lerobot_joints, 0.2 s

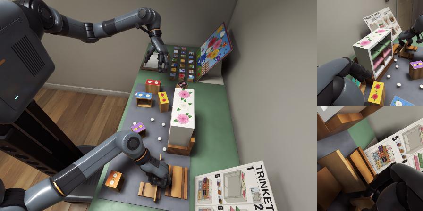R joints 15 29 -45 98 -13 -82 48, 545 -204 61, -3 -42 -91, 100 -9 0, 19, tips 16 29 124, 25 65 125, 6 64 125, -13 40 67. L joints 10 52 5 106 91 -86 -13, 502 304 239, -27 -32 -91, -75 66 0, 96, tips 17 11 122, 28 -100 125, 6 -106 125, -13 -40 67. Torso joints 748. Base. Camera 547 -357 719, -1 64 -77, 100 4 2
{"right_j1.pos": 15.0, "right_j2.pos": 28.6, "right_j3.pos": -45.0, "right_j4.pos": 97.6, "right_j5.pos": -13.2, "right_j6.pos": -82.3, "right_j7.pos": 48.2, "right_grip.pos": 20, "right_thumb_x.pos": 16.4, "right_thumb_y.pos": 29.1, "right_thumb_z.pos": 123.5, "right_index_x.pos": 25.1, "right_index_y.pos": 64.7, "right_index_z.pos": 124.8, "right_middle_x.pos": 5.6, "right_middle_y.pos": 64.2, "right_middle_z.pos": 124.6, "right_ring_x.pos": -13.1, "right_ring_y.pos": 40.1, "right_ring_z.pos": 66.8, "left_j1.pos": 9.8, "left_j2.pos": 52.2, "left_j3.pos": 5.0, "left_j4.pos": 106.2, "left_j5.pos": 91.2, "left_j6.pos": -86.0, "left_j7.pos": -13.0, "left_grip.pos": 100, "left_thumb_x.pos": 16.7, "left_thumb_y.pos": 11.4, "left_thumb_z.pos": 122.3, "left_index_x.pos": 28.5, "left_index_y.pos": -100.3, "left_index_z.pos": 125.3, "left_middle_x.pos": 5.6, "left_middle_y.pos": -105.6, "left_middle_z.pos": 124.6, "left_ring_x.pos": -13.1, "left_ring_y.pos": -40.2, "left_ring_z.pos": 66.6, "t1.pos": 747.8, "forward.pos": 0.0, "left.pos": 0.0, "turn_left.pos": 0.0}

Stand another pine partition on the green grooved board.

{"right_j1.pos": 15.0, "right_j2.pos": 28.6, "right_j3.pos": -45.0, "right_j4.pos": 97.7, "right_j5.pos": -13.2, "right_j6.pos": -82.3, "right_j7.pos": 48.2, "right_grip.pos": 19, "right_thumb_x.pos": 16.4, "right_thumb_y.pos": 29.6, "right_thumb_z.pos": 123.5, "right_index_x.pos": 25.1, "right_index_y.pos": 63.7, "right_index_z.pos": 124.8, "right_middle_x.pos": 5.6, "right_middle_y.pos": 63.7, "right_middle_z.pos": 124.6, "right_ring_x.pos": -13.2, "right_ring_y.pos": 40.1, "right_ring_z.pos": 66.3, "left_j1.pos": 9.8, "left_j2.pos": 52.2, "left_j3.pos": 5.0, "left_j4.pos": 106.2, "left_j5.pos": 91.2, "left_j6.pos": -86.0, "left_j7.pos": -13.0, "left_grip.pos": 100, "left_thumb_x.pos": 16.9, "left_thumb_y.pos": 11.1, "left_thumb_z.pos": 122.0, "left_index_x.pos": 29.0, "left_index_y.pos": -104.5, "left_index_z.pos": 123.6, "left_middle_x.pos": 5.6, "left_middle_y.pos": -105.7, "left_middle_z.pos": 124.6, "left_ring_x.pos": -13.1, "left_ring_y.pos": -40.2, "left_ring_z.pos": 66.9, "t1.pos": 747.8, "forward.pos": 0.0, "left.pos": 0.0, "turn_left.pos": 0.0}
